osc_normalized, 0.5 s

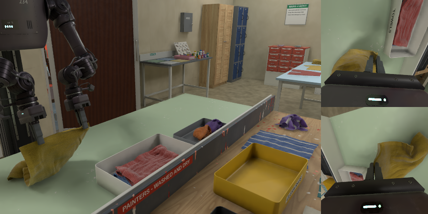R 503 -147 184, 33 1 -94, -94 0 -33, 3. L 500 33 181, 33 0 -94, 94 0 33, 8. Base. Camera 1314 -481 562, -60 74 -31, 78 63 0

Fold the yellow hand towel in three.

[0.043, 0.110, 0.415, -0.015, -0.204, -0.001, 0.94, 0.055, 0.116, 0.421, -0.001, -0.206, -0.004, 0.89, 0.000, 0.000, 0.000]
